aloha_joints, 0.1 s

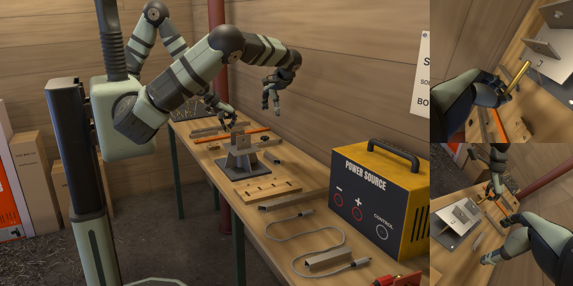R joints 133 20 36 80 4 -56 -81, 538 -72 231, 0 0 -100, 0 100 0, 77, tips 12 -5 104, 20 84 105, 5 84 105, -8 34 55. L joints 155 -9 20 133 17 13 13, 447 131 124, 1 14 -99, -100 8 0, 6, tips 14 -32 105, 19 -51 104, 3 -50 101, -8 -34 56. Torso joints 728. Base. Camera -7 -1084 572, 29 88 -37, 94 -33 -6
[2.706, -0.154, 0.340, 2.314, 0.301, 0.228, 0.225, 0.08, 0.014, -0.032, 0.105, 0.019, -0.051, 0.104, 0.003, -0.050, 0.101, -0.008, -0.034, 0.056, 2.327, 0.342, 0.635, 1.395, 0.068, -0.973, -1.416, 0.95, 0.012, -0.005, 0.104, 0.020, 0.084, 0.105, 0.005, 0.084, 0.105, -0.008, 0.034, 0.055, 0.728, 0.000, 0.000, 0.000]

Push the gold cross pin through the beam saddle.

[2.695, -0.139, 0.406, 2.297, 0.360, 0.208, 0.250, 0.00, 0.015, -0.049, 0.098, 0.018, -0.044, 0.101, 0.004, -0.042, 0.098, -0.008, -0.034, 0.056, 2.328, 0.343, 0.635, 1.396, 0.067, -0.973, -1.415, 0.96, 0.012, -0.006, 0.104, 0.020, 0.085, 0.105, 0.005, 0.085, 0.105, -0.008, 0.034, 0.056, 0.728, 0.000, 0.000, 0.000]
